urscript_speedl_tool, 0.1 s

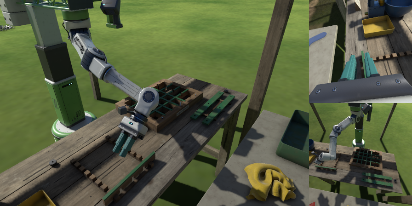R -139 543 540, -49 63 -61, -78 0 63, 24. Base. Camera 748, -1 53 85, 100 2 0

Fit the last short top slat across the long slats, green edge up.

speedl(in_tool([-0.080, 0.001, 0.069, 0.00, 0.00, 0.00]), a=5)
rq_move(189)
set_base([0.000, 0.000, 0.00])
